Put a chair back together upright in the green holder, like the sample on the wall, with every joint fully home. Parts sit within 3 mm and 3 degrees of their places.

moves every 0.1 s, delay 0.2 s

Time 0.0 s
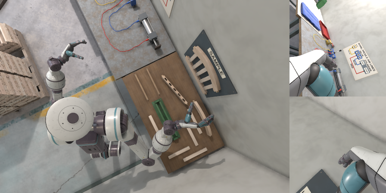C586 R595743243555485582573460444119t521486652i530630654m506630655e510841138 L383788365600496499498482402119t521513652i530370654m506370654e294866263

hold
R500499500e501506506 L500498500
R500495499e503516520 L500493500e496492500
R500489499e505520531 L500487500e493484499
R500483499e506516535 L500482500e493478498
R500478499e509508535 L500478500e494475499
R501501500 L501496500e502501502
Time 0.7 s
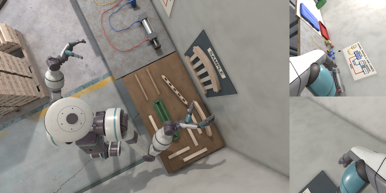C586 R595741243555485582573460444119t521486652i530630654m506630655e512846145 L383784365600496499498482402119t521513652i530370654m506370654e292863263

L500491499
hold
hold
hold
B500501497
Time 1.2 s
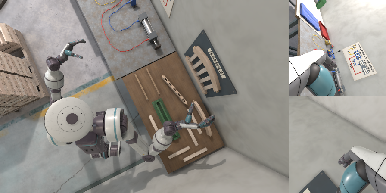C586 R595741243554485582573460445119t521486652i530630654m506630655e511846145 L383784365600496499498482402119t521514652i530370654m506370654e292862264

B498506488
B496514475
B495521461
B494527450
B493532442
B492534438
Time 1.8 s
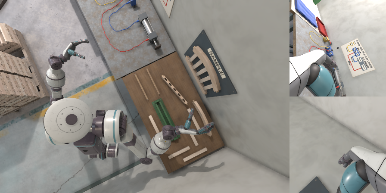C586 R594741229560485579569460440119t521486652i530630654m506630655e503846137 L389784365600496492492482402119t521514652i530370654m506370654e292862269

B492534437
B492533439
R501500501 B493530445
B494525454
B496518465
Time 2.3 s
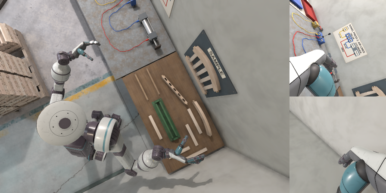C586 R579741182576485564554460426119t521486652i530630654m506630655e470846112 L410784360596496471470482406119t521514652i530370654m506370654e294862288

B497511478
hold
hold
hold
hold
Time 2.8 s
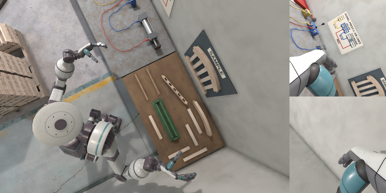C586 R568741161582485555546460421119t521486652i530630654m506630655e452846103 L419784356592496460460482410119t521514652i530370654m506370654e297862298

hold
hold
R501500501499500500500
R504502506497499501500
R508504514494498502500e508493497
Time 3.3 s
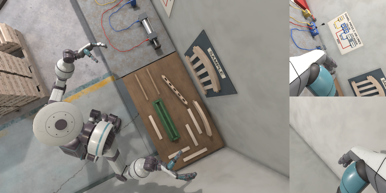C586 R568741161582485555546460421119t521486652i530630654m506630655e453846104 L419784356592496460460482410119t521514652i530370654m506370654e297862298

R512506523489498503500e514490496
R516508532484497503500e518485493
R518512539480495504500e521479490
R520517546477494505500e525475489
R520522551474493505500e528471490
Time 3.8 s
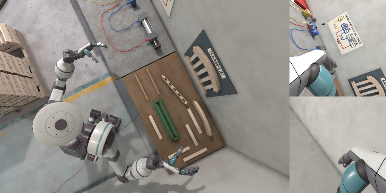C586 R573744171581497559550450429119t521486652i530630654m506630655e458841101 L419784356592496460460482410119t521514652i530370654m506370654e297862298

R520527556471492504500e530468490
R518532559469491503500e532465491
R515537560467489502500e534464495
R511541559467488502500e534464497
R508544555468488501500e533464499
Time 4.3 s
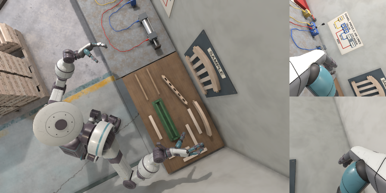C586 R584758198572533562561428467119t521486652i530630654m506630654e473827097 L419784356592496460460482410119t521514652i530370654m506370654e297862298

R504545551469487500500e532465502
R502545546470487499500e530469503
R499544540473487499500e528471506
R498541533476488499500e525474507
R497536527480489499500e521477506
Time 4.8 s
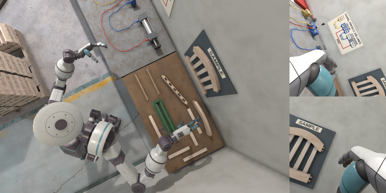C586 R587782225559565547563426524119t521486652i530630654m506630654e491810097 L419784356592496460460482410119t521514652i530370654m506370654e297862298

R497530521484490499500e517482506
R497522515488493500500e513487505
R497514509492495500500e508491503
R498507504e504494502
Re501499501
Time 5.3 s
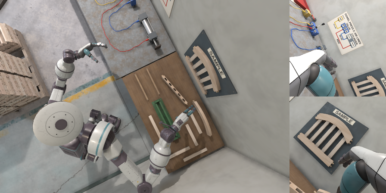C586 R586800238553578532554439558119t521486652i530630654m506630654e501799101 L419784356592496460460482410119t521514652i530370654m506370654e297862298

R500500500
hold
hold
hold
hold
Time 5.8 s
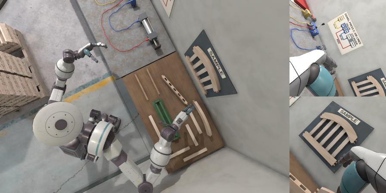C586 R585802239552579531553441561119t521486652i530630654m506630654e502799101 L419784356592496460460482410119t521514652i530370654m506370654e297862298

B500500499
B500500497
B500500495
B500500493
B500500491
B500500488
B500500487
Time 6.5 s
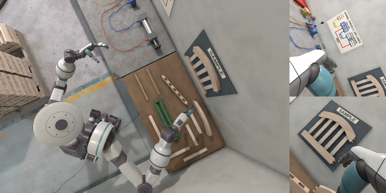C586 R586802236553579530554441560119t521486652i530630654m506630654e501799099 L422784356591496459459482411119t521514652i530370654m506370654e298862299

B500500486
B500500485
B500500483
B499500482
B499500482
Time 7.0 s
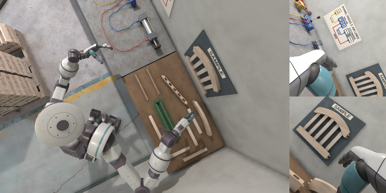C586 R588802225554579528557441557119t521486652i530630654m506630654e496799093 L431784353589496454454482413119t521514652i530370654m506370654e303862302

B500500483
B500501483
B500501483
B500500483
B500500484
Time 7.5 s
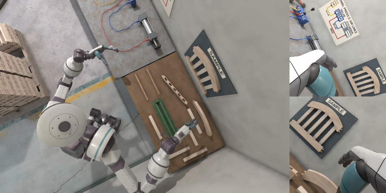C586 R590802211556579524561441553119t521486652i530630654m506630654e490799086 L441784349586496449449482416119t521514652i530370654m506370654e311862306

B500500486
B500500488
B500500489
B499500491
B499500493
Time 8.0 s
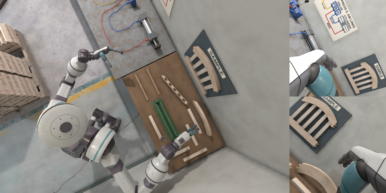C586 R591802199557579521563441550119t521486652i530630654m506630654e484799079 L449784345583496444445482419119t521514652i530370654m506370654e317862310

R500500500 B500500495
hold
hold
hold
hold
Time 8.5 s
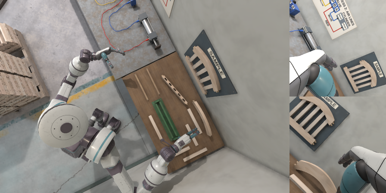C586 R591802195558579520564441549119t521486652i530630654m506630654e481799077 L452784344582496443443482420119t521514652i530370654m506370654e320862311

hold
hold
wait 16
Re500507502
Re500518505
Re500526508
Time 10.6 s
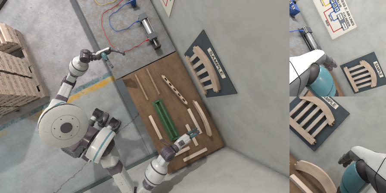C586 R591802195558579520564441549119t521486652i530630654m506630654e481799077 L452784344582496443443482420119t521514652i530370654m506370654e320862311

Re500529510
Re500530511
R500500499e500530512
Re501530514
Re501530515
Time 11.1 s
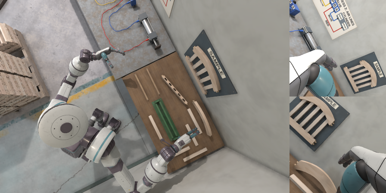C586 R591802195558579520564441549119t521486652i530630654m506630655e481811081 L452784344582496443443482420119t521514652i530370654m506370654e320862311

Re501530517
Re501530518
Re502530519
Re503529521
R500500499e502529522
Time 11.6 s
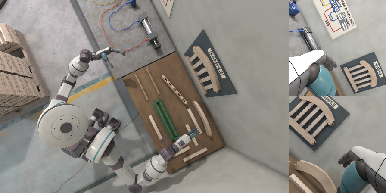C586 R591802195558579520564441549119t521486652i530630654m506630654e482827089 L452784344582496443443482420119t521514652i530370654m506370654e320862311

Re502528524
Re502528525
Re503527527
Re504526528
Re504525529
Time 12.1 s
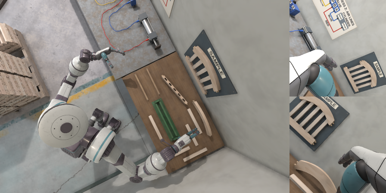C586 R591802195558579520564441549119t521486652i530630654m506630655e483842101 L452784344582496443443482420119t521514652i530370654m506370654e320862311

Re504524531
Re504524532
R501500499e504522533
Re504521534
Re505519536
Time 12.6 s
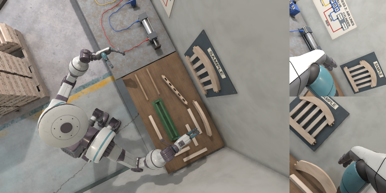C586 R591802195558579520564441549119t521486652i530630654m506630654e485856117 L452784344582496443443482420119t521514652i530370654m506370654e320862311

Re505519537
Re505517538
Re505515539
Re505513539
R500500500500501500500e506512540
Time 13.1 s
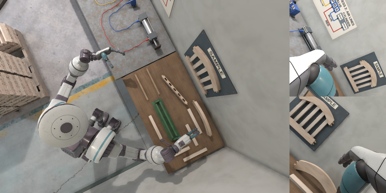C586 R591802195558579521564441549119t521486652i530630654m506630654e487866136 L452784344582496443443482420119t521514652i530370654m506370654e320862311

Re506510541
R500500500e506508541
Re506506541
R500501499e507504542
Re507502542
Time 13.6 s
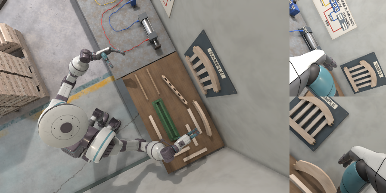C586 R591802195558579521564441549119t521486652i530630654m506630654e490872158 L452784344582496443443482420119t521514652i530370654m506370654e320862311

R501501500
R501500500500500500500
R500500499
hold
hold
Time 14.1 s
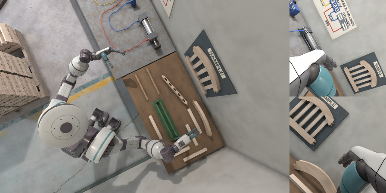C586 R591802195558579521564440549119t521486652i530630654m506630654e491873164 L452784344582496443443482420119t521514652i530370654m506370654e320862311

hold
Re498498487
Re496496472
R500500500e495494464
Re495493464
Re495492464
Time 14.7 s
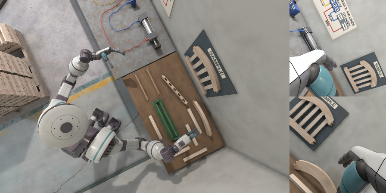C586 R591802195558579520564441549119t521486652i530630654m506630654e490872158 L452784344582496443443482420119t521514652i530370654m506370654e320862311

Re495491465
Re495489465
Re495488466
R500499500e496491476
Re498496490
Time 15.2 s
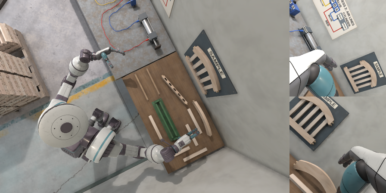C586 R591802195558579520564441549119t521486652i530630654m506630654e488867139 L452784344582496443443482420119t521514652i530370654m506370654e320862311

hold
hold
hold
hold
R500499500 L500498500
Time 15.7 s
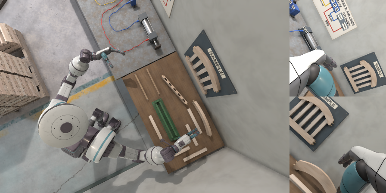C586 R591802195558579520564440549119t521486652i530630654m506630654e487865133 L452784344582496443443482420119t521514652i530370654m506370654e320862311

R500495500e499492492 L500494500e497492502
R500488500e499483487 L500488500e494484503
R499481500e499477487 L499481499e494478502
R499477500e500475490 L499477499e495475503
R500473500e503472490 L500473500e496472505
R501472500501500500500e504473491 L500472501501500500500e497472505
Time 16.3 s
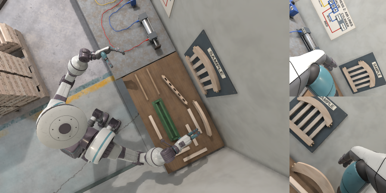C586 R591797195558579520564440548119t521486652i530630654m506630654e487859129 L452779343582496443443482420119t521514652i530370654m506370654e318857312

R500475500e502475494 L500475500e498474503
R500478500e500478496 L500478500e498476501
R500478500e500478497 L500478500e498477500
R500478500e500478497 L500477500e497476500
R500477500e500477497 L500477500e497475500
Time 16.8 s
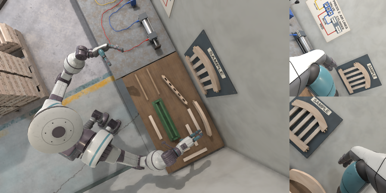C586 R591784195558579521564440548119t521486652i530630654m506630654e488845126 L452765343582497442443482420119t521514652i530370654m506370654e317842314

R500477500e500477498 L500478500e497475499
R500476500500500499500e500477498 L500476500e497474500
R500477500e500478498 L500476500e497474500
R500479500e499478498 L500478500e497475498
R499479500e499478498 L500479500e496475497
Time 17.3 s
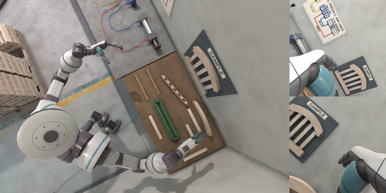C586 R591771195558578521564440548119t521486652i530630654m506630654e489832124 L452753343582496443443482420119t521514652i530370654m506370654e316829314

R499479500e499477498 L500479500e496474497
R500478499e499477498 L500479500e496474496
R500481500e498477498 L500482500e495474494
R500486500e495480499 L500487500e494476492
R500493500499500501500e494485498 L500494500e494482492
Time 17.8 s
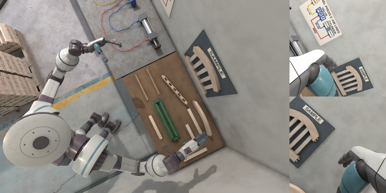C586 R591760195559578521563439548119t521486652i530630654m506630654e488820123 L452741343582496442443483420119t521514652i530370654m506370654e314815313

R501499500e496491496 L501501501499500500500e496491494
Le498498498
hold
L500497500
hold
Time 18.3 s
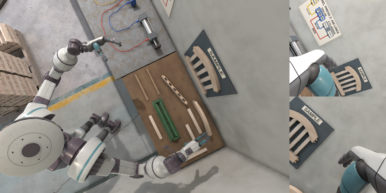C586 R591757195558579520564441549119t521486652i530630654m506630654e486814122 L452739344582496442443482420119t521514652i530370654m506370654e312808310

B500500499
B502504491
B507512476
R499499501 B512520459
B515526448
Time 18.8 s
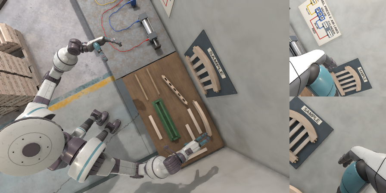C586 R591757193558579520564440548119t521486652i530630654m506630654e485814122 L453738343581496442442482420119t521514652i530370654m506370654e312808311

B517528444
B516526448
B512520458
B507512475
hold
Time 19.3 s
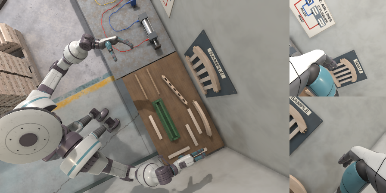C586 R581756169561579509572440536119t521486652i530630654m506630654e465814116 L472738341570496428429482432119t521514652i530370654m506370654e329808333

hold
hold
hold
hold
hold
